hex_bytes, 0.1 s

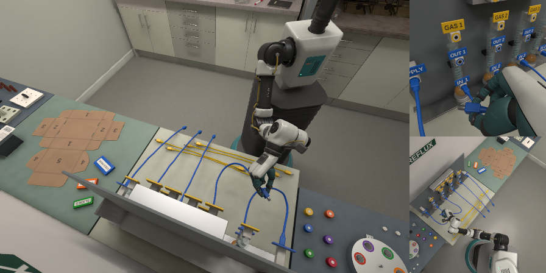R 187 654 210, 16 78 -61, -93 -8 -35, 2, tips 12 35 124, 17 59 125, 7 45 63, -10 43 56, -22 42 51. Base. Camera 1679, -3 82 57, 100 4 0

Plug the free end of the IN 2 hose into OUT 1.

82087282D73D7FB936FFF800800800800800800800800800800800800800800800800800800
